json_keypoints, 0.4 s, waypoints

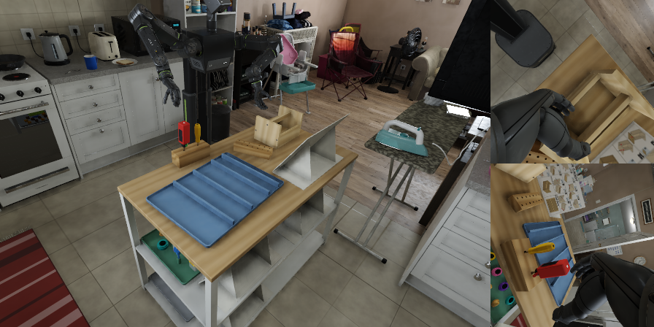R 393 -553 1084, 18 -44 -88, 97 24 8, 64, tips 13 2 105, 18 78 106, 3 79 105, -11 80 102, -24 81 89. L 554 10 995, 91 4 -42, 42 -8 90, 56, tips 13 -5 104, 17 -74 106, 3 -74 105, -10 -74 102, -23 -75 91. Base. Camera 1511 -1262 1646, -54 62 -57, 72 69 7
{"right": {"points": [371.4, -500.7, 1189.7, 352.1, -563.6, 1080.9, 433.4, -543.4, 1087.3], "thumb": [12.8, 2.1, 104.9], "index": [17.7, 78.1, 105.6], "middle": [2.9, 79.2, 105.4], "ring": [-10.9, 80.5, 101.7], "little": [-23.6, 81.1, 89.4]}, "left": {"points": [445.2, 6.0, 1044.7, 570.1, 7.5, 1029.2, 538.1, 13.2, 960.1], "thumb": [13.0, -4.8, 104.1], "index": [17.5, -73.7, 105.6], "middle": [3.0, -74.0, 105.2], "ring": [-10.4, -73.6, 101.9], "little": [-22.8, -75.1, 91.0]}, "base": [0.0, 0.0, 0.000]}

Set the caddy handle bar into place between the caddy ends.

{"right": {"points": [389.9, -517.9, 1174.5, 409.9, -588.9, 1070.1, 471.1, -526.0, 1076.1], "thumb": [12.9, -0.9, 104.8], "index": [17.7, 79.1, 105.6], "middle": [2.9, 79.3, 105.4], "little": [-23.6, 81.3, 89.3]}, "left": {"points": [445.8, 6.0, 1044.4, 570.8, 7.5, 1028.9, 538.6, 13.2, 959.6], "thumb": [13.1, -4.7, 104.1], "index": [17.3, -74.0, 105.7], "middle": [2.7, -73.5, 105.3], "ring": [-10.5, -73.3, 101.9], "little": [-22.7, -75.2, 91.0]}, "base": [0.0, 0.2, 0.000]}
